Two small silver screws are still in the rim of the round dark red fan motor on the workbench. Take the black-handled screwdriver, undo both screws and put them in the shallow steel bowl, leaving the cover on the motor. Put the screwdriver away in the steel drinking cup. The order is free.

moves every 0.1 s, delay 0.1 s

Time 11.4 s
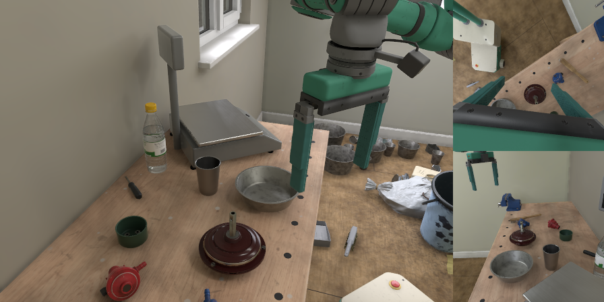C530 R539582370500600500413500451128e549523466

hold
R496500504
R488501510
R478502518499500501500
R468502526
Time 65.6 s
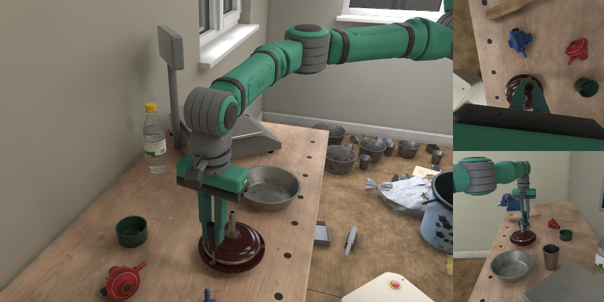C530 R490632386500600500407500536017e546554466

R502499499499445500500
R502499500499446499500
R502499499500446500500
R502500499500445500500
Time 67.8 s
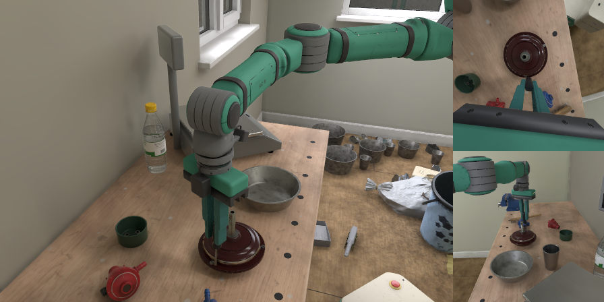C530 R492632386500600500570500429017e545554467

hold
R500497500500503500500
R500495499500509500500
R501496499500526500500e500502500
R501498499500544500500
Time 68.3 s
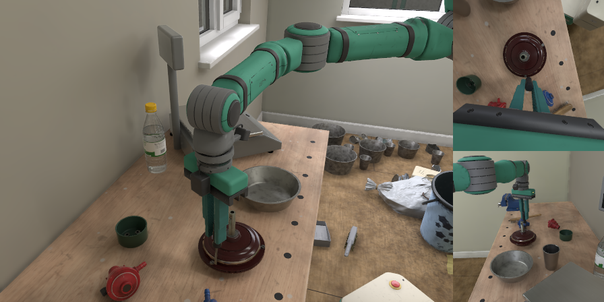C530 R492630386500600500566500425017e545554467

R500499499500552500500
R501500499500553500500
R501500499500553500500
R500500499500554500500
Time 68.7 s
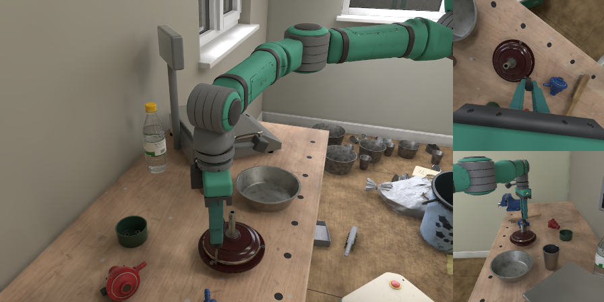C530 R492630386500600500501500400017e545554467

R500499499500554500500
R500499499500554500500
R499499499500554500500
R499500499500554500500
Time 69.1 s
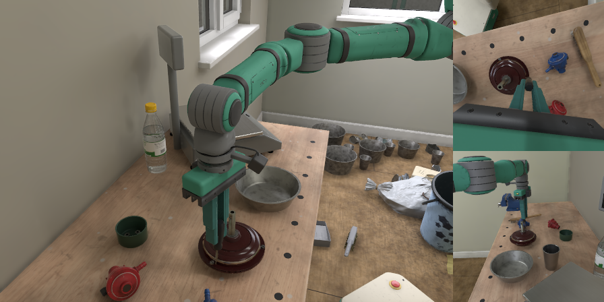C530 R492630385500600500430500429017e545554466

R499500499500554500500
R499500498500553500500
R499499498500553500500
R499499498500554500500
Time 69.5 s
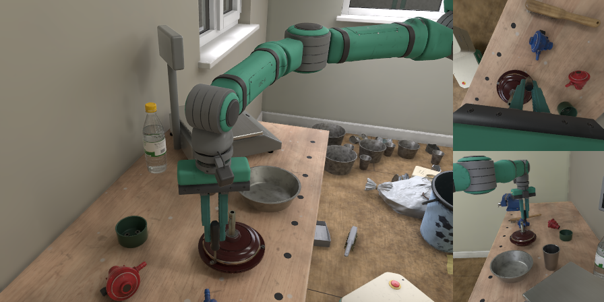C530 R491630385500600500400500500017e546554465

R498500500500554500500
R498502500501550500500e501504498
R499502501501532500500
R501502500
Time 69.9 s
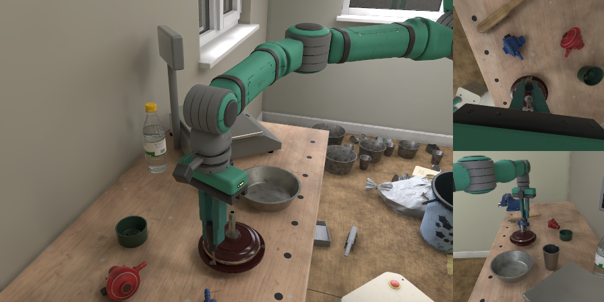C530 R490630385500600500429500570017e546554465

hold
R502500500500500501500
R502500501
R500500503500496500500
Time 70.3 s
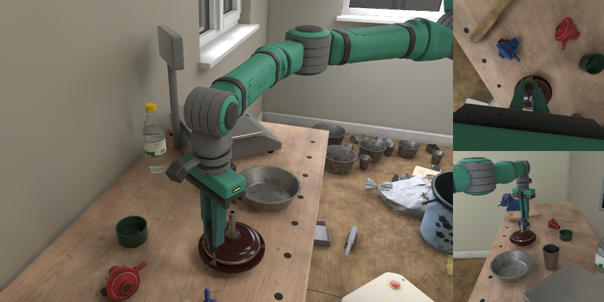C530 R491631384500600500436500577017e546555464

R499501503500478499500
R498501502500458499500
R499501500500447500500
R500500500499445500500
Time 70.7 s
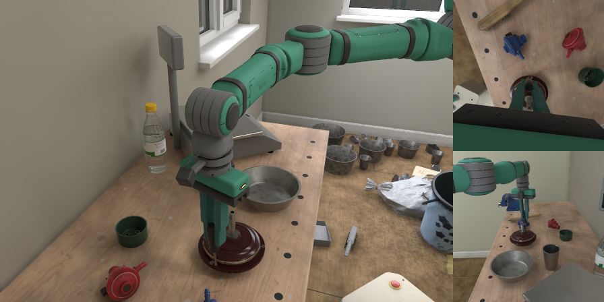C530 R491631385500600500416500554017e546555465

R501499500499445500500
R502499500500446500500
R502499500500445500500
R502500500500445500500
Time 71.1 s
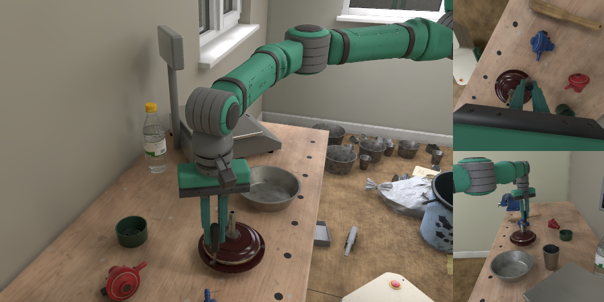C530 R491631385500600500403500476017e546555466

R501500501500445499500
R501500500500445499500
R501499501500445500500
R501499501500445500500
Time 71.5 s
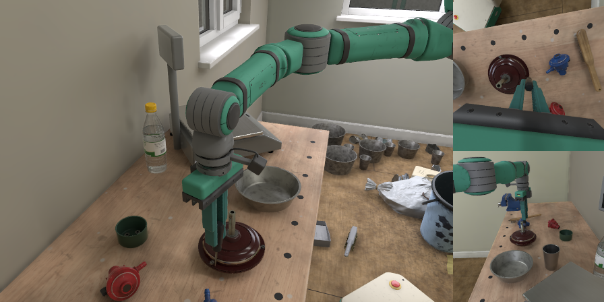C530 R492632386501600500450500413017e546555466

R500499501500445500500
R500500501500445500500
R500499501500445500500
R499499501500449500500
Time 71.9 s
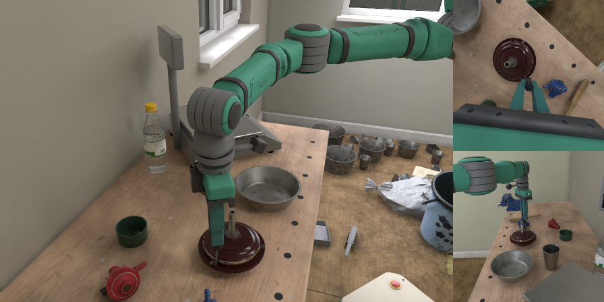C530 R492631386500600500529500404017e545554466

R499497501500471500500
R500495501500498500500
R501495500500526500500
R501498499500544500500
